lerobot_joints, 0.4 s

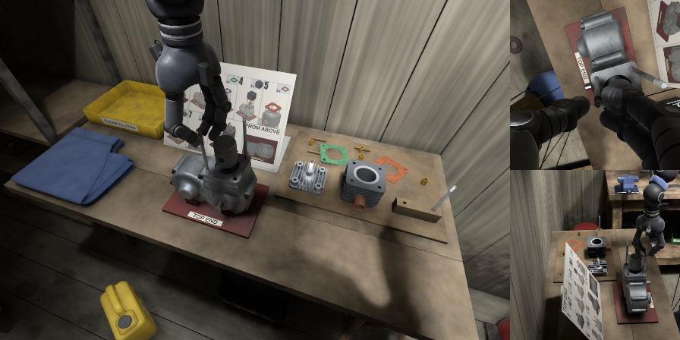R joints 146 -1 -115 117 -40 39 -119, 496 204 286, 0 1 -100, 89 -46 0, 12, tips 0 -17 176, 15 17 178, -15 17 178. Torso joints 611. Base. Camera 133 16 606, 66 14 -74, 21 -98 0
{"j1.pos": 146.1, "j2.pos": -1.4, "j3.pos": -114.7, "j4.pos": 116.5, "j5.pos": -39.7, "j6.pos": 38.7, "j7.pos": -118.9, "grip.pos": 8, "thumb_x.pos": 0.0, "thumb_y.pos": -17.4, "thumb_z.pos": 176.3, "index_x.pos": 15.2, "index_y.pos": 16.7, "index_z.pos": 177.9, "middle_x.pos": -15.2, "middle_y.pos": 16.7, "middle_z.pos": 177.7, "t1.pos": 611.4, "forward.pos": 0.0, "left.pos": 0.0, "turn_left.pos": 0.0}

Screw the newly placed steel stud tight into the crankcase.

{"j1.pos": 150.2, "j2.pos": -3.4, "j3.pos": -119.6, "j4.pos": 116.4, "j5.pos": -32.1, "j6.pos": 39.8, "j7.pos": -163.0, "grip.pos": 0, "thumb_x.pos": 0.0, "thumb_y.pos": -10.8, "thumb_z.pos": 176.2, "index_x.pos": 15.2, "index_y.pos": 12.4, "index_z.pos": 178.1, "middle_x.pos": -15.2, "middle_y.pos": 10.1, "middle_z.pos": 177.7, "t1.pos": 611.6, "forward.pos": 0.0, "left.pos": 0.2, "turn_left.pos": 0.0}
